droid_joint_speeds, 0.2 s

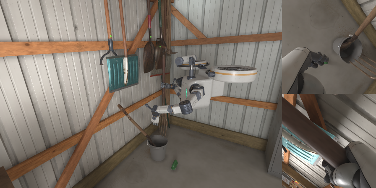R joints -17 11 92 107 124 -87 26, 202 -420 1078, 64 75 19, 73 -67 17, 0, tips 37 75 88, 19 36 105, 5 33 72, -9 29 68, -19 28 85. L joints 78 46 -99 93 117 -58 70, 381 41 883, -59 -72 -36, -50 -1 86, 96, tips 15 12 123, 21 -106 124, 4 -106 125, -13 -107 122, -28 -104 102. Torso joints 557. Camera 675 1233 1533, -12 -94 -31, -99 14 -5

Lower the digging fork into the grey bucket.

[0.01, -0.16, 0.00, 0.03, -0.03, -0.06, -0.16, 1.00, 0.000, 0.000, 0.000, 0.000, 0.000, 0.000, 0.000, 0.000, 0.000, 0.000, 0.000, 0.000, 0.000, 0.000, 0.000, 0.00, 0.00, 0.00, 0.00, 0.00, 0.00, 0.00, 0.00, 0.000, 0.000, 0.000, 0.000, 0.000, 0.000, 0.000, 0.000, 0.000, 0.000, 0.000, 0.000, 0.000, 0.000, 0.000, 0.000]
